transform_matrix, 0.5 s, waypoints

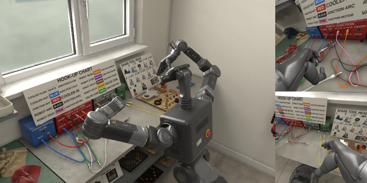R 401 -281 329, -28 55 -79, 94 -3 -35, 96, tips 15 -12 123, 21 106 124, 4 106 125, -13 107 122, -28 104 102. L 493 230 113, 16 -15 -98, -70 -72 0, 8, tips 18 -30 106, 18 -63 108, 6 -43 75, -10 -40 66, -21 -39 60. Base. Camera -407 986 974, 56 -68 -47, -77 -64 2
right matrix: 0.214 0.937 -0.277 0.401 0.834 -0.028 0.551 -0.281 0.509 -0.349 -0.787 0.329; gripper: 0.096; thumb: 0.015 -0.012 0.123; index: 0.021 0.106 0.124; middle: 0.004 0.106 0.125; ring: -0.013 0.107 0.122; little: -0.028 0.104 0.102
left matrix: 0.699 -0.698 0.156 0.493 -0.681 -0.716 -0.154 0.230 0.219 0.002 -0.976 0.113; gripper: 0.008; thumb: 0.018 -0.030 0.106; index: 0.018 -0.063 0.108; middle: 0.006 -0.043 0.075; ring: -0.010 -0.040 0.066; little: -0.021 -0.039 0.060
base: 0.000 0.000 0.000

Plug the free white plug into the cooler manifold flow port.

right matrix: 0.211 0.939 -0.272 0.396 0.834 -0.028 0.552 -0.281 0.510 -0.343 -0.789 0.331
left matrix: 0.698 -0.697 0.161 0.490 -0.680 -0.717 -0.154 0.229 0.223 -0.002 -0.975 0.115; thumb: 0.018 -0.030 0.107; ring: -0.010 -0.040 0.067; little: -0.021 -0.039 0.059
base: -0.035 -0.002 0.000
